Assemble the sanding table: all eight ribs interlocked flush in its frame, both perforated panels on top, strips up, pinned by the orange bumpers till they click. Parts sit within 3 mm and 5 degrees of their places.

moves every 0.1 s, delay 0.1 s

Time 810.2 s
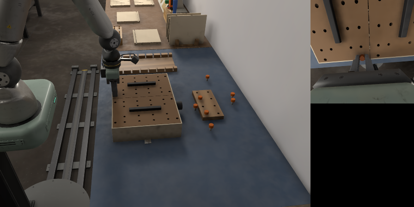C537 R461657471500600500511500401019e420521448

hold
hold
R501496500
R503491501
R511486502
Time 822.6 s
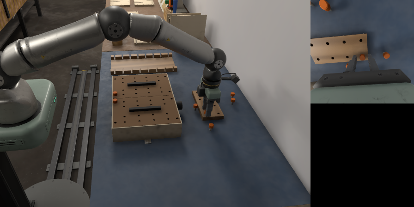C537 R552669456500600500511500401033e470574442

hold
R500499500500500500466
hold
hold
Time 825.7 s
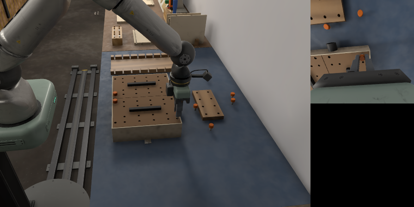C537 R521653435500600500511500401016e449539429

R500505500
R500505500
R500506500
R500506500
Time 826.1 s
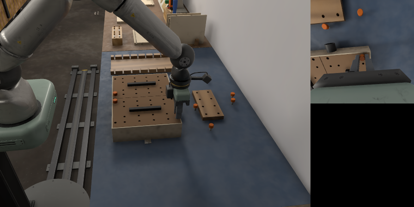C537 R521655435500600500511500401016e450540429

R501506500
R501505500
R501505500
R500504500
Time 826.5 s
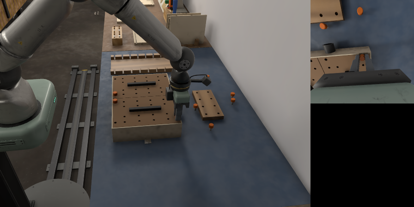C537 R521657435500600500511500401016e451541429

R501503500
hold
R501501500
R501500500
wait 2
R501500500500500500515
hold
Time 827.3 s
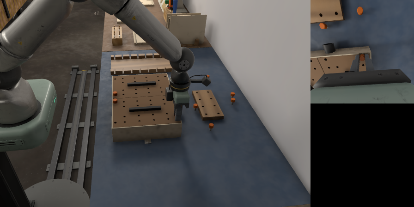C537 R521657435500600500511500401016e451541429

hold
hold
R501497500
R502492500
R508487501
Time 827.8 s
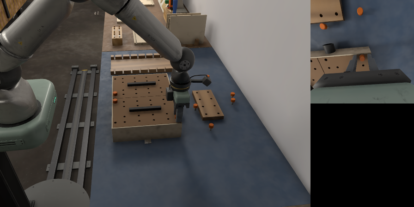C537 R521657435500600500511500401031e451541429

R518485501
R529489502500500500505
R538495503
R543501504
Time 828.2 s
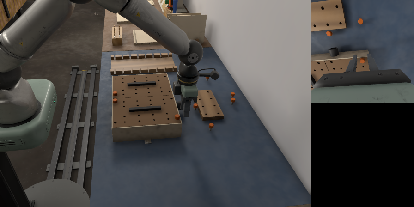C537 R529651436500600500511500401036e453544429

R544504504
R539508503
R531515502
R521520501500500500503
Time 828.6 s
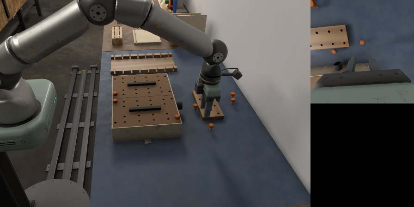C537 R547653437500600500511500401036e464559431

R511523500
R504521500500500499494
R501515500
R500508500
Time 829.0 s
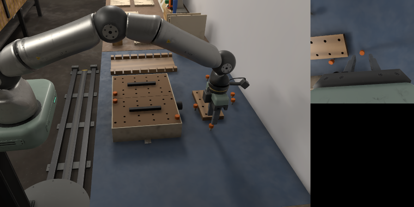C537 R553662437500600500511500401034e469570431

R499504500
hold
hold
hold
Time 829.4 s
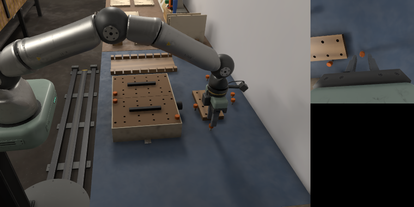C537 R553664437500600500511500401033e470571431

R501506500
R502513500
R501514500
R500510500
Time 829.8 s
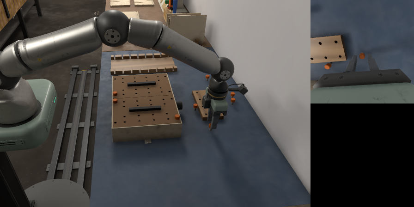C537 R554668437500600500511500401033e470573431

R500506500
hold
hold
R500499500500500500466
hold
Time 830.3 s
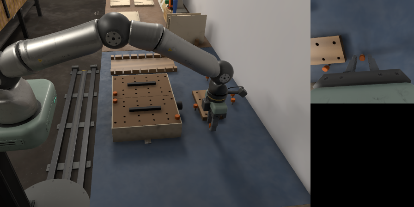C537 R554670437500600500511500401033e471575431

hold
hold
hold
hold
R500493500
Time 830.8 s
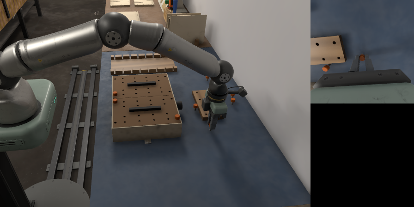C537 R554670437500600500511500401016e471574431

R500485500
R500473500
R498464500
R493461500
